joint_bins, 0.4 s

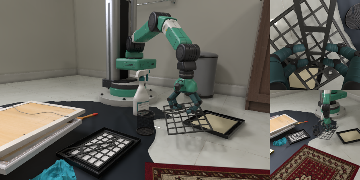R joints 37 70 58 1 52 146, 574 -385 120, 2 1 -100, -100 7 -2, 38, tips 18 -26 131, 18 28 131, -18 25 130, -18 -23 130. Torso joints 139. Camera 772 -1086 367, -53 82 -22, 84 55 2

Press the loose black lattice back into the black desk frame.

122 122 145 148 115 43 46 128 128 128 128 128 128 128 128 128 128 128 128 128
